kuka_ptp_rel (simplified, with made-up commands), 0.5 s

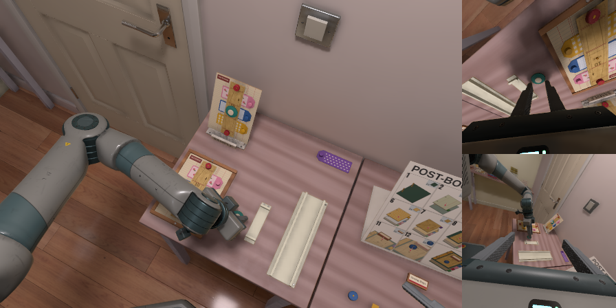R joints 23 50 20 123 -63 89 -41, 460 -293 1117, 25 89 -38, 95 -16 26, 128. L joints 66 29 -84 125 45 -92 77, 546 50 814, 41 -11 -91, 25 97 0, 33. Torso joints 662. Base. Camera 309 -94 1735, 36 26 -89, 59 -81 0

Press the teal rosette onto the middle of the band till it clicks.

L: PTP_REL {A1 -0.69, A2 0.12, A3 -0.35, A4 -0.41, A5 -0.88, A6 0.58, A7 -0.23}
